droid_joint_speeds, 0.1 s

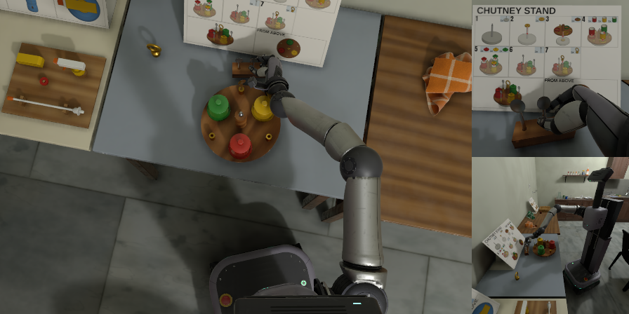R joints 102 18 37 68 34 25 -9, 725 -89 69, 50 54 -67, 73 -68 0, 4, tips 13 27 104, 13 51 106, 6 36 62, -8 34 55. Torso joints 696. Base. Camera 210 71 1411, 19 -4 -98, -21 -98 0

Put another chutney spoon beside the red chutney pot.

[0.00, 0.00, 0.00, 0.00, 0.00, 0.00, 0.00, 1.00, 0.000, 0.016, 0.000, 0.001, -0.018, 0.000, 0.000, 0.000, 0.000, 0.000, 0.000, 0.000, 0.000, 0.000, 0.000, 0.00]
